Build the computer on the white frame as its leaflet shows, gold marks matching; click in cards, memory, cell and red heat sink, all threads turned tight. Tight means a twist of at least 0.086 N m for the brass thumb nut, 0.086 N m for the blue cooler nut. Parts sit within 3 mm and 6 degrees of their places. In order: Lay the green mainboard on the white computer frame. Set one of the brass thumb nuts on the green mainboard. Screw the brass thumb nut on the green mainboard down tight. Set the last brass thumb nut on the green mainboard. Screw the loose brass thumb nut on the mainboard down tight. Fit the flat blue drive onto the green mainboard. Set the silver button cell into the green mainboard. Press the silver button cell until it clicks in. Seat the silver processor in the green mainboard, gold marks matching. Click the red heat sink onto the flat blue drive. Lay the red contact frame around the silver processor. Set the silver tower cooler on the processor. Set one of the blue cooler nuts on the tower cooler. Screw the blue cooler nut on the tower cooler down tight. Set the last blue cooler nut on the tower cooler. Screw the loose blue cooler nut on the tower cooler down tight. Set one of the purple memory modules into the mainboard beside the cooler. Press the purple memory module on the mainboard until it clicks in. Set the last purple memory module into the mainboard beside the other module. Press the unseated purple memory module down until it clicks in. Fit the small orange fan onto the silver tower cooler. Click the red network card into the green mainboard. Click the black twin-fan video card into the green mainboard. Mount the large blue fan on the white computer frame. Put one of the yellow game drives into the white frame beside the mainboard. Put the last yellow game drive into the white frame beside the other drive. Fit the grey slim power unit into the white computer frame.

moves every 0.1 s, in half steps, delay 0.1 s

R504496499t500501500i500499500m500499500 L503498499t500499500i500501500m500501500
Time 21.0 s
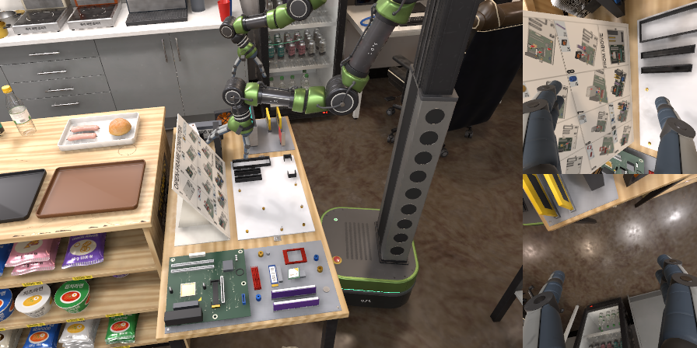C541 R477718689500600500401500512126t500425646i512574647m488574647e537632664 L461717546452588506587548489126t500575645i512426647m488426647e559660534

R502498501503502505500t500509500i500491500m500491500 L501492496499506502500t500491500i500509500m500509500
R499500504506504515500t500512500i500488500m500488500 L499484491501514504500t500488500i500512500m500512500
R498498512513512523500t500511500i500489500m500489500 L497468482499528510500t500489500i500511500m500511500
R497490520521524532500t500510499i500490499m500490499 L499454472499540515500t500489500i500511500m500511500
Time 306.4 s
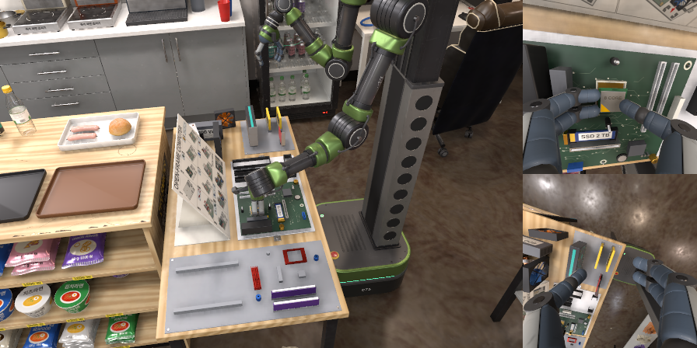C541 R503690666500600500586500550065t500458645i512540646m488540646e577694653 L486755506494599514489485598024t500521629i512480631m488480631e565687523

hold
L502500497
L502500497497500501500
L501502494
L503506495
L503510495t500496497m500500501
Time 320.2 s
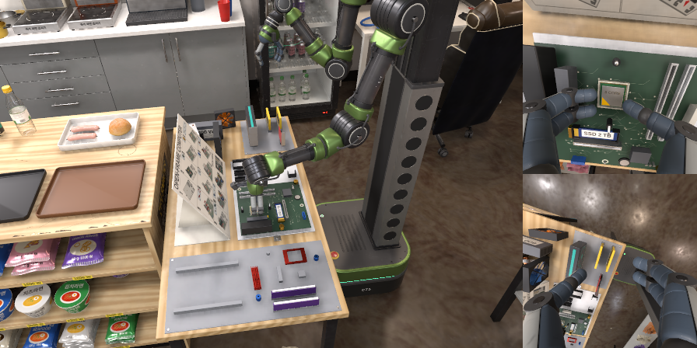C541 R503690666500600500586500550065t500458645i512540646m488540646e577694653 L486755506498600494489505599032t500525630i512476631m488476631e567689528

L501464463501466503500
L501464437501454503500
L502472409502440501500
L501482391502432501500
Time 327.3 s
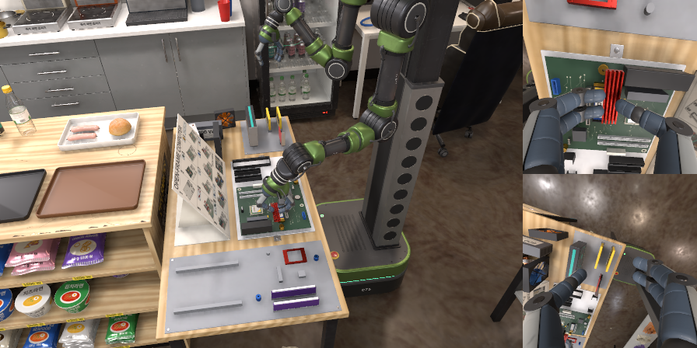C541 R503690666500600500586500550065t500458645i512540646m488540646e576694653 L504747494500600500401500488012t500515629i512486631m488486630e595694542

L516534543
L508530521
L505522510
hold
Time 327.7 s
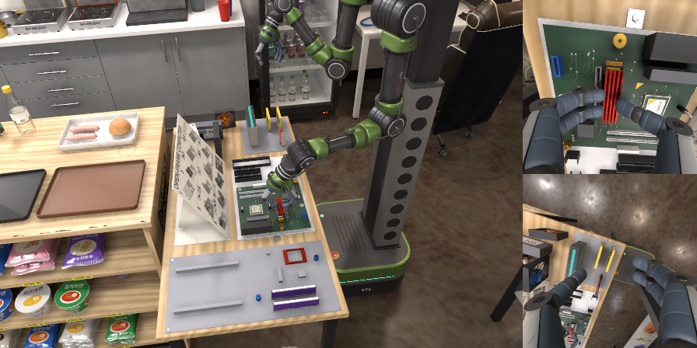C541 R503690666500600500586500550065t500458645i512540646m488540646e576694653 L507752503499600501401500488012t500515629i512486631m488486630e602693545

hold
L502500501
Lt500494497i500504498m500504499
hold
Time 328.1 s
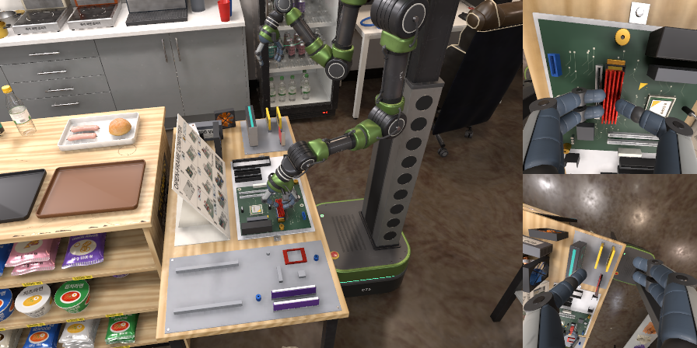C541 R503690666500600500586500550065t500458645i512540646m488540646e576694653 L507754504499600501401499488012t500515629i512486631m488486630e602693545

hold
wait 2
L501500498
L502500497
hold
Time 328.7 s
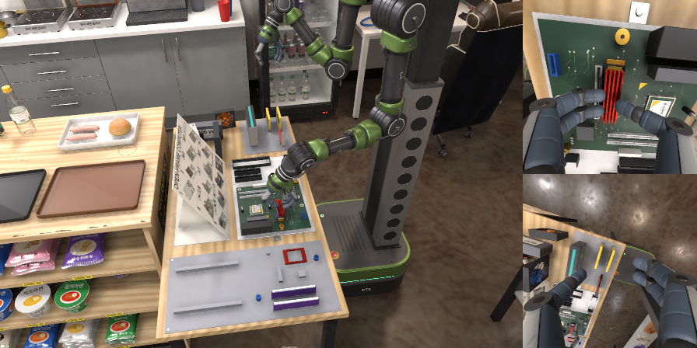C541 R503690666500600500586500550065t500458645i512540646m488540646e576694653 L507754504499600501401499489012t500515629i512486631m488486631e602693545

hold
hold
hold
L500500500499500502500
L499502497500498504500
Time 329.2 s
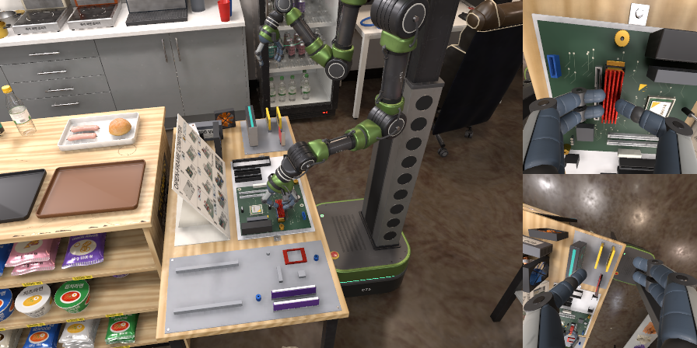C541 R503690666500600500586500550065t500458645i512540646m488540646e576694653 L507754503499600501401499488012t500515629i512486631m488486631e602693545

L501506498
L501508498
L502510501
L500508500
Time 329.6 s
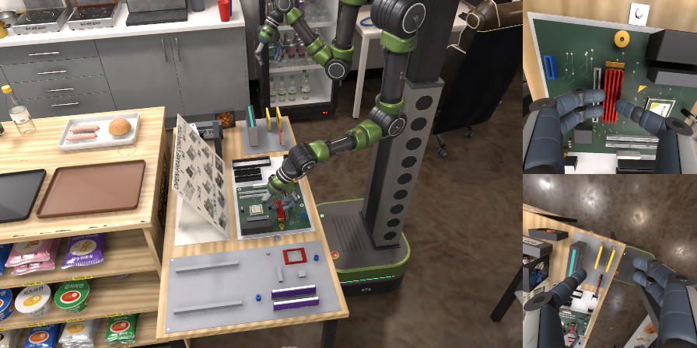C541 R503690666500600500586500550065t500458645i512540646m488540646e576694653 L507755503498600501401498488012t500515629i512486631m488486631e602693545

L500506500
L501506498
L503504499
L503504499
